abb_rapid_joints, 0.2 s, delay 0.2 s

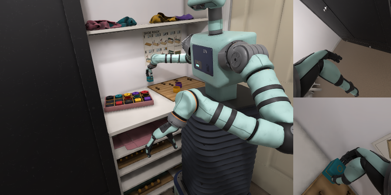R joints -32 52 41 97 58 -79 71, 197 -719 115, 0 0 -100, 34 -94 0, 41, tips 13 11 104, 18 65 105, 3 65 105. L joints 10 55 -7 130 68 -98 69, 416 309 163, 0 0 -100, -100 0 0, 81, tips 13 10 103, 18 -89 104, 3 -90 105. Torso joints 269. Base. Camera 554 799 590, -18 -90 -40, -97 24 -9
T_ROB_R: MoveAbsJ [-31.6,51.6,40.9,96.7,58.5,-79.2,70.7], vmax, fine, tool0;
T_ROB_R: g_MoveTo 40.7;
T_ROB_R: Set_thumb [12.8,11.2,104.5];
T_ROB_R: Set_index [17.8,64.6,105.2];
T_ROB_R: Set_middle [3.3,64.6,105.5];
T_ROB_L: MoveAbsJ [10.4,55.3,-6.7,130.0,67.7,-98.1,68.6], vmax, fine, tool0;
T_ROB_L: g_MoveTo 80.6;
T_ROB_L: Set_thumb [12.7,10.3,103.3];
T_ROB_L: Set_index [17.8,-89.0,104.3];
T_ROB_L: Set_middle [3.5,-89.5,105.2];
Set_torso [268.5];
Set_base [0.0,0.0,0.0];

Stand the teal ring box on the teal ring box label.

T_ROB_R: MoveAbsJ [-25.7,55.2,33.5,102.7,60.5,-80.8,68.7], vmax, fine, tool0;
T_ROB_R: g_MoveTo 26.0;
T_ROB_R: Set_thumb [13.9,31.1,101.3];
T_ROB_R: Set_index [17.2,52.7,103.4];
T_ROB_R: Set_middle [3.5,56.9,103.8];
Set_base [0.1,-0.2,0.0];
